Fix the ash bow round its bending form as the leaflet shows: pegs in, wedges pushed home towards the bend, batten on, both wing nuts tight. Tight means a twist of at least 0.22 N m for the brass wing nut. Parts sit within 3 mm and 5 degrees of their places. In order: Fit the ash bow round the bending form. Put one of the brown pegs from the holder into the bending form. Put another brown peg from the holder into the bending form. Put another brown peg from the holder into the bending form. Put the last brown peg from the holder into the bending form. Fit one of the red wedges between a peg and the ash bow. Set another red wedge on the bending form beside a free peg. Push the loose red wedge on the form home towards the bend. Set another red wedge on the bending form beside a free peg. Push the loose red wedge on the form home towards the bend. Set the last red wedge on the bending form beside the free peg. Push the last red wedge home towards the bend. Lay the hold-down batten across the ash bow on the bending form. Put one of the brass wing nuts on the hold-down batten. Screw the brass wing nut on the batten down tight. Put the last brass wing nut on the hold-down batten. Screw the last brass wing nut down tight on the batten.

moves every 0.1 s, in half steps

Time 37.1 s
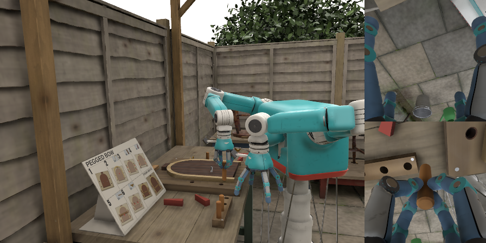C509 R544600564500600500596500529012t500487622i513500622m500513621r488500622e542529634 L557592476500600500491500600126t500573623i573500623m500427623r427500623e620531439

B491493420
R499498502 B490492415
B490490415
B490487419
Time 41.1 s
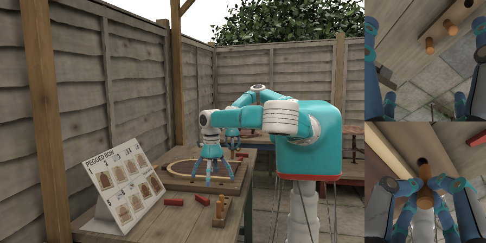C509 R572609672500600500599500488012t500487622i513500622m500513621r488500622e621532719 L526592510500600500531500595126t500573623i573500623m500427623r427500623e569531452

R501496498
hold
hold
R494512498498500499500e491502497
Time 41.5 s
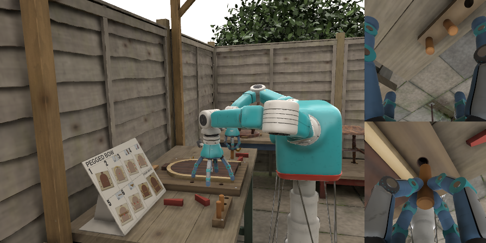C509 R572609672500600500599500488012t500487622i513500622m500513621r488500622e621532719 L526592510500600500531500595126t500573623i573500623m500427623r427500623e569531452

R490526499495500496500
R494524500
R500518500 L499498502
R503516499
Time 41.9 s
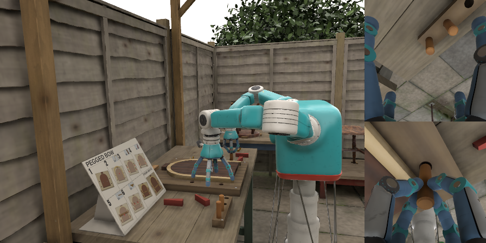C509 R570614672502600498599498488012t500487622i513500622m500513621r488500622e619534719 L526592511500600500531500595126t500573623i573500623m500427623r427500623e569531452

R503516499
R502510501
hold
hold
